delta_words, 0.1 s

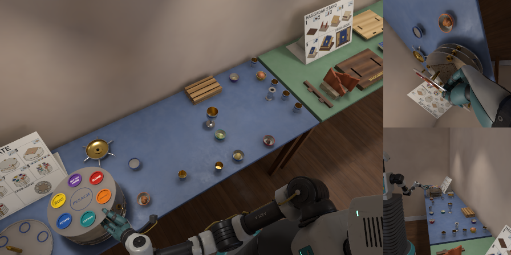R -308 1071 283, -81 -18 55, -6 97 22, 0, tips 14 39 124, 18 53 124, 3 54 125, -13 50 120, -27 57 109. Base. Camera 1268, 2 85 53, 100 -2 0

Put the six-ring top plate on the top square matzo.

R right 2 down 8 tipnear 2 cw 1t501535481i502482491m502486493r501498499l500500500 B500500500
